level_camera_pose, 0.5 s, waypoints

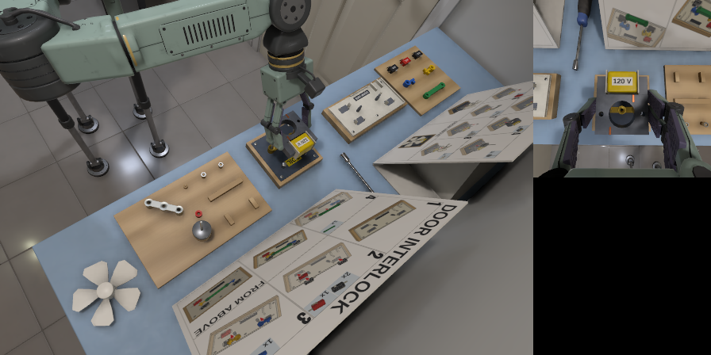R 140 546 367, 26 91 -34, -79 0 -61, 76. Camera 642, 14 90 42, 99 -16 0
R535636342526591466421500439076

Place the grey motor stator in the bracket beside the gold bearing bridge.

R535638342526591467421500439066
